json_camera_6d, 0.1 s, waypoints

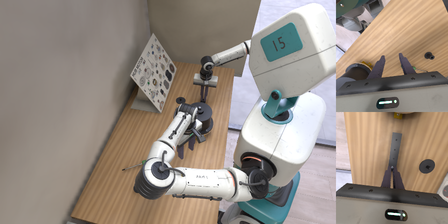R 214 -83 1423, 4 66 75, -97 -17 19, 8. L 78 172 1030, 4 66 75, -74 53 -42, 52. Base. Camera 1052, -4 -66 -75
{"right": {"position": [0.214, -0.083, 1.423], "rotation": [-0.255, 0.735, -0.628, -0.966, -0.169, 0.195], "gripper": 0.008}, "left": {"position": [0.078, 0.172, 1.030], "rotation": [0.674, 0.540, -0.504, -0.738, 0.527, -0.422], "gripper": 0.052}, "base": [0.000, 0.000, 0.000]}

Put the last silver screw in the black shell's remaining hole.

{"right": {"position": [0.214, -0.098, 1.404], "rotation": [-0.244, 0.734, -0.634, -0.969, -0.163, 0.185], "gripper": 0.000}, "left": {"position": [0.078, 0.172, 1.030], "rotation": [0.675, 0.547, -0.496, -0.738, 0.527, -0.422], "gripper": 0.052}, "base": [0.000, 0.000, 0.000]}
